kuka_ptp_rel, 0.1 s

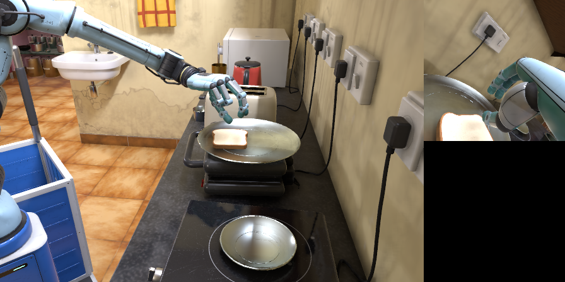R joints -75 17 1 101 92 -56 -67, 624 639 1013, 57 15 -81, 78 21 59, 35, tips 17 29 148, 28 82 149, 7 82 149, -12 47 79, -25 47 71. Camera 1283 49 1362, -71 55 -44, 61 79 0

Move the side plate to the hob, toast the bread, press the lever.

PTP_REL {A1 0.80, A2 1.44, A3 -0.44, A4 -1.86, A5 2.33, A6 1.20, A7 -2.29}
GRIP(34.9)
